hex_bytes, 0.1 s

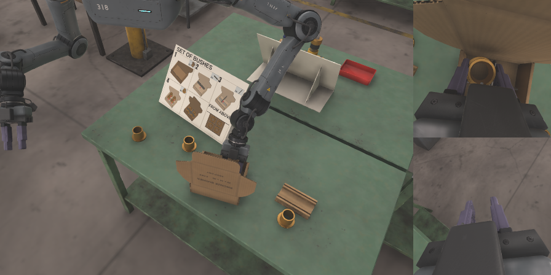R -597 765 577, 7 61 -79, -100 0 -10, 32. L 92 957 593, -17 83 -53, -95 0 30, 47. Base. Camera 1093, 0 78 63, 100 -1 0

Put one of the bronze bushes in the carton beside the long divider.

800800800800800800A947D580586A80080080099F800800800
